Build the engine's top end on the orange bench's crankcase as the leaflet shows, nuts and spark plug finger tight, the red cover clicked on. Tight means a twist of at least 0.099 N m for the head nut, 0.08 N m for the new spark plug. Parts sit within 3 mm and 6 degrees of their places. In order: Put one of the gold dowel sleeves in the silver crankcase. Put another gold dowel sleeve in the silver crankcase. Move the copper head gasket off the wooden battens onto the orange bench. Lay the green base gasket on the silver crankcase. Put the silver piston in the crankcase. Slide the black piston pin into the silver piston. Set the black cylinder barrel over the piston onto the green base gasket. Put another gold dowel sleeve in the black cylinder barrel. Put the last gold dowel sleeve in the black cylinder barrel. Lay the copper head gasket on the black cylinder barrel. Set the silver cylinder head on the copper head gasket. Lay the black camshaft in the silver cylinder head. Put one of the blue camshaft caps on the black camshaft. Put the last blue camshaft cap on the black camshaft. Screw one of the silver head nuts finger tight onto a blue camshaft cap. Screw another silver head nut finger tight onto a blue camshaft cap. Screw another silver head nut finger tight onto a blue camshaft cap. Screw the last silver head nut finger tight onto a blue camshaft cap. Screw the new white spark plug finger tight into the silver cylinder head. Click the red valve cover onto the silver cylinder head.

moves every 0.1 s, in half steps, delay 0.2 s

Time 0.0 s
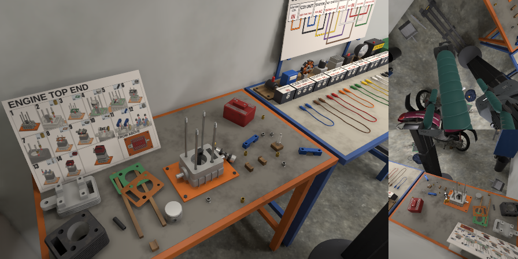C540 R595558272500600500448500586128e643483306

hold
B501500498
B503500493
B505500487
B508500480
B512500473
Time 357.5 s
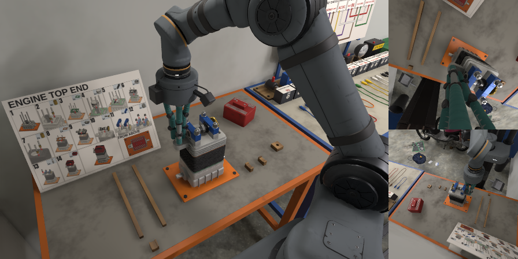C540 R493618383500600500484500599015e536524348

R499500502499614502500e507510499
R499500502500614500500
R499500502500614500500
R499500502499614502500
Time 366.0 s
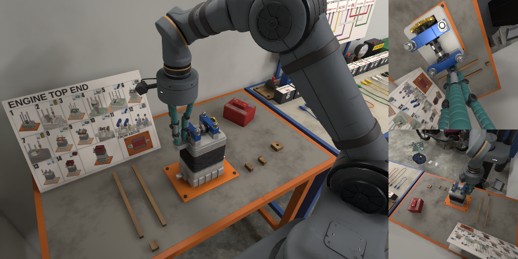C540 R493618383499600499562500422015e537526348

R499500502500616500500
R499500502501616498500
R499500502501610498500
R499500502500568500500
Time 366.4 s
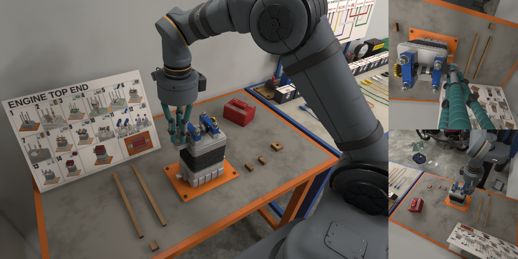C540 R493618383499600500491500400014e537527348

R499500502500524500500
hold
R499500502500500500500
R499500502500500500514
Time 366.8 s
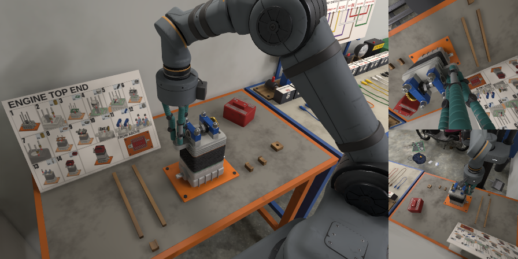C540 R493619383500600500434500425014e537527348

R499500502500500500511
hold
hold
R501500498500490500500
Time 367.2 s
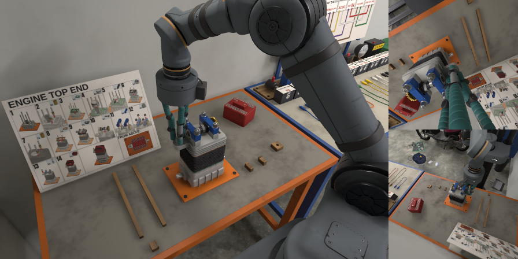C540 R493618383500600500433500425016e537527348

R501500498500450500500
R501500498500408500500
R500500500500388500500
R500500500500384500500
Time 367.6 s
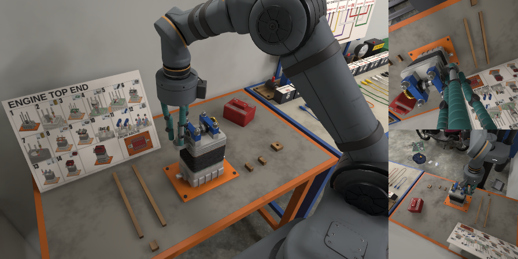C540 R493618383500600500439500421026e537527348

R500500500500384500500
R500500500500382500500
R500500500500382500500e500498500
R500500500500384500500
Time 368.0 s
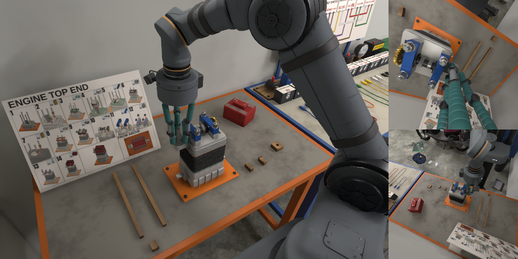C540 R493619383500600500528500404026e536525348

R500500500500384500500
R500500500500384500500
R500500500498384499500
R500500500500384500500
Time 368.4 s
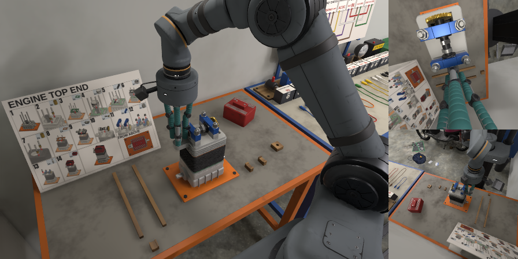C540 R493618383500600500592500460026e536524348

R500500500500382500500e497502501
R500500500500382500500
R500500500500384500500
R500500500500384500500
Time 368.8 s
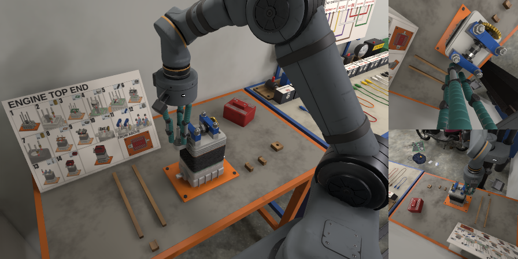C540 R493619383500600500594500534026e535523349

R500500500500384500500
R500500500500384500500
R500500500500384500500e497506503
R500500500500384500500
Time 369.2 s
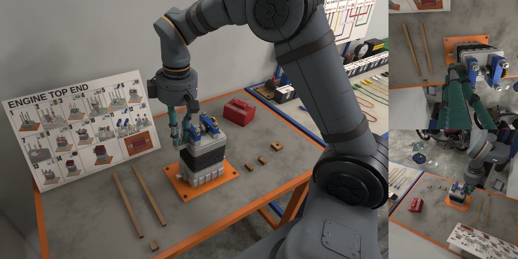C540 R493619383500600500524500597026e535522349

R502500501500384500500
R500500500500382500500
R498500499500382500500
R500500500500392500500
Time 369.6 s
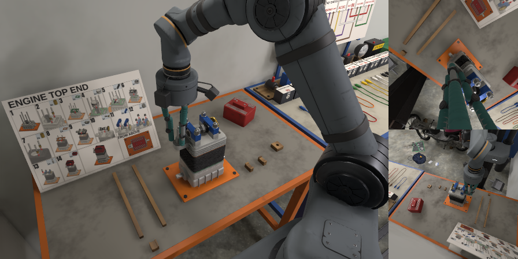C540 R493618383500600500450500587026e535522349

R500500500500432500500
R500500500
hold
R500500500501500498500
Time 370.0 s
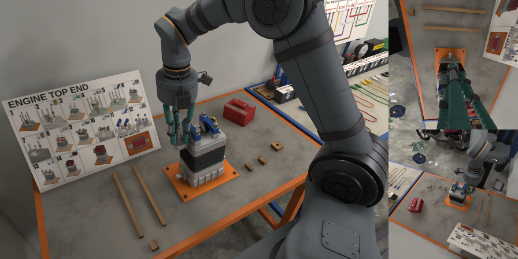C540 R493619383500600500402500521026e534521349

hold
hold
R500500500500500500474
hold
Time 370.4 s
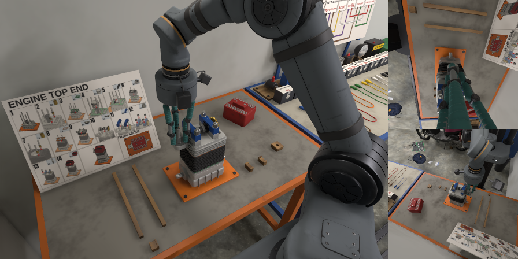C540 R493618383500600500402500519026e534521349

hold
hold
hold
hold
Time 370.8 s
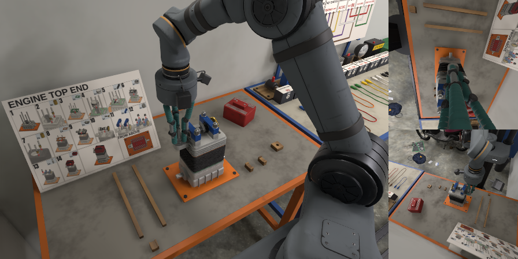C540 R493619383500600500402500519016e534521349

hold
hold
hold
hold
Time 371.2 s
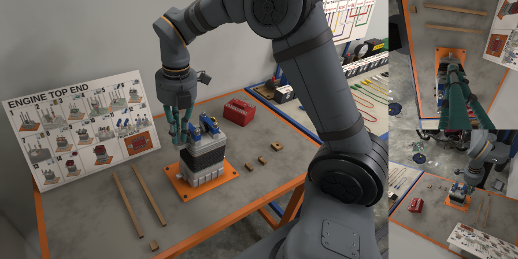C540 R493619383500600500402500519015e534521349

R499500502500550500500
R499500502500598500500
R499500502502616501500e505508498
R500500500502616501500
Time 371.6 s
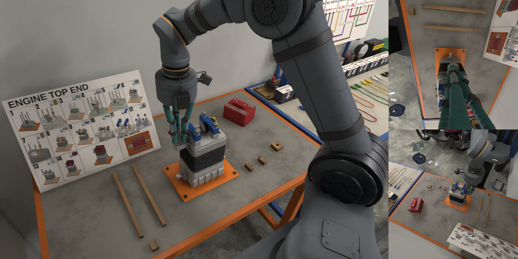C540 R493619383501600500406501533015e534521349

R500500500500616500500
R499500502500616500500
R499500502500616500500
R499500502500616500500
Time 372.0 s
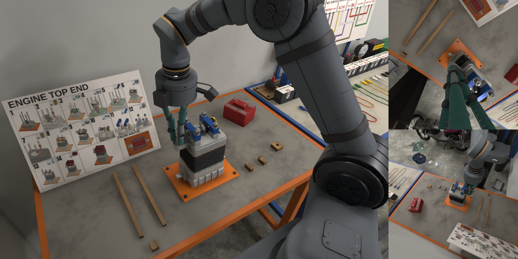C540 R493619383501600500464500593015e534522349

R499500502500616500500
R500500500500616500500e504510500
R500500500501618498500
R500500500501618498500
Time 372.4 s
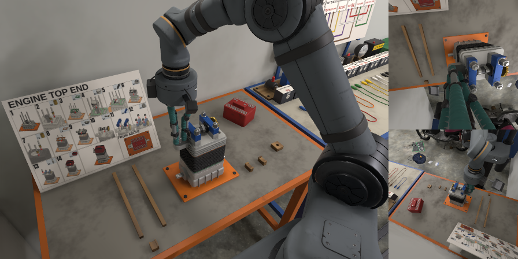C540 R493619383500600500548500588014e534523349

R500500500500616500500
R500500500502616501500
R500500500501616498500
R500500500501616498500
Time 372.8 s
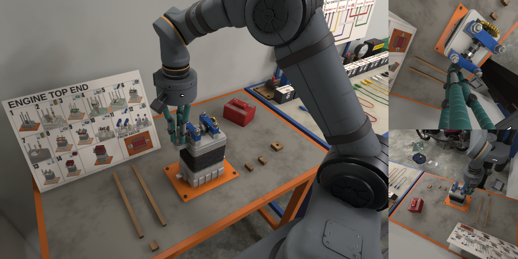C540 R493619383500600499598500520015e535524349

R500500500501616498500e506510496
R500500500500616500500
R500500500500618500500
R500502500501618498500
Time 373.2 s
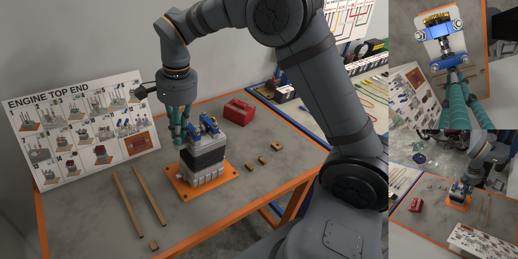C540 R493619383500600499585499447015e535525349

R500502500501616498500
R500502500501616498500
R499502502501616498500
R499502502501608498500e503510499
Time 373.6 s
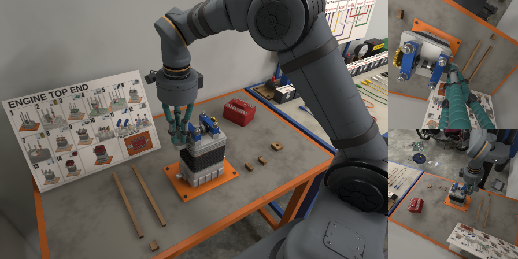C540 R493619383500600499503499400014e536526348

R499502502500568500500
R500500500500526500500
hold
hold
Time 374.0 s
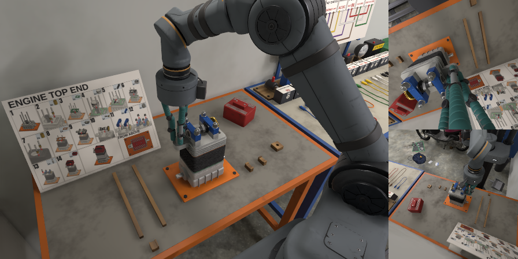C540 R493619383500600500436500423014e536527348

R499500502500498500514
R499500502500498500511
R500500500500500500500
R500502500
